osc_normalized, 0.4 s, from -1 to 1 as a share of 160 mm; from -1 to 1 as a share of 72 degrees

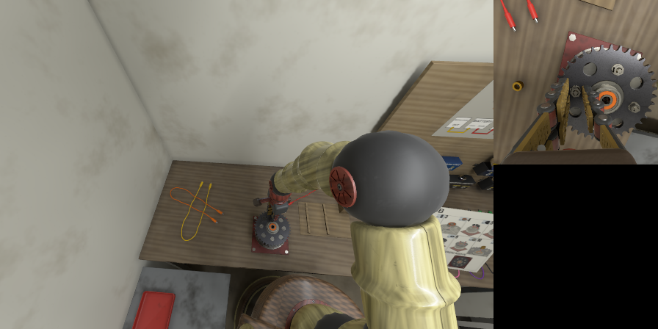R 377 217 137, -1 -1 -100, -83 -56 1, 19. Base. Camera 43 219 975, 53 20 -82, 35 -94 0

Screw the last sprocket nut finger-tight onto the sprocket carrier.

[0.001, -0.003, -0.002, 0.005, 0.004, 0.710, 0.72, 0.000, 0.000, 0.000]
